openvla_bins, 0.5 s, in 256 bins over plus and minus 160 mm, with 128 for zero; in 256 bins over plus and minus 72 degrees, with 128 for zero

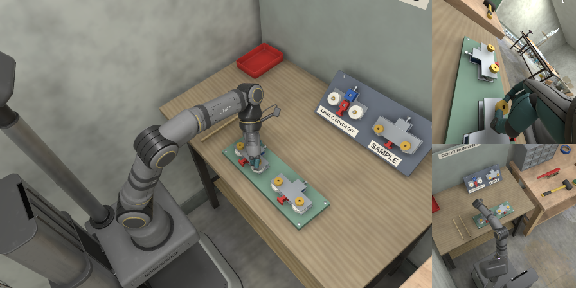R 127 58 1028, 18 61 77, -14 79 -59, 10, tips 16 23 91, 15 55 92, 6 38 53. Base. Camera 891, -17 -61 -77

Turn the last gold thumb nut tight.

128 128 127 128 128 128 0 127 120 132 126 137 132 128 128 128 128 128 128
